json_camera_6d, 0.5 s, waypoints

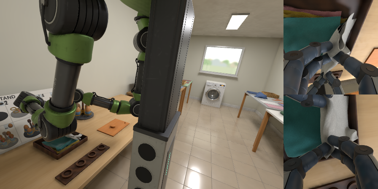R -430 213 792, -21 79 57, 47 -43 77, 0, tips 0 -8 145, 12 3 148, -12 5 146. L -507 197 823, 23 89 39, 39 -45 80, 0, tips 0 8 145, 12 -5 145, -12 -3 148. Base. Camera 1381, 11 -96 -26
{"right": {"position": [-0.430, 0.213, 0.792], "rotation": [-0.856, -0.432, 0.284, 0.471, -0.427, 0.772], "gripper": 0.000, "thumb": [0.000, -0.008, 0.145], "index": [0.012, 0.003, 0.148], "middle": [-0.012, 0.005, 0.146]}, "left": {"position": [-0.507, 0.197, 0.823], "rotation": [-0.891, 0.032, 0.453, 0.391, -0.450, 0.802], "gripper": 0.000, "thumb": [0.000, 0.008, 0.145], "index": [0.012, -0.005, 0.145], "middle": [-0.012, -0.003, 0.148]}, "base": [0.000, 0.000, 0.000]}

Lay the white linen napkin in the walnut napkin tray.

{"right": {"position": [-0.448, 0.248, 0.764], "rotation": [-0.869, -0.420, 0.262, 0.467, -0.518, 0.717], "gripper": 0.000, "thumb": [0.000, 0.016, 0.131], "index": [0.012, -0.018, 0.136], "middle": [-0.012, -0.014, 0.137]}, "left": {"position": [-0.525, 0.231, 0.795], "rotation": [-0.884, 0.019, 0.467, 0.384, -0.542, 0.747], "gripper": 0.000, "thumb": [0.000, -0.015, 0.132], "index": [0.012, 0.010, 0.137], "middle": [-0.012, 0.018, 0.135]}, "base": [0.000, 0.000, 0.000]}
